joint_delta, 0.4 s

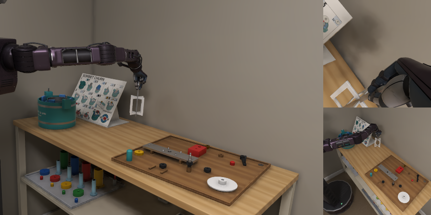R joints 100 55 -108 56 92 -50 13, 627 -436 263, 0 0 -100, 99 -17 0, 0, tips 12 34 104, 19 42 105, 5 49 106, -9 36 47, -18 35 42. Torso joints 738. Base. Camera -976 -977 547, 95 23 -22, 26 -96 7

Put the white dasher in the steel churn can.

R602492448731367426783500t500511496i500498499m499489494r500499500l500500500 B500500500
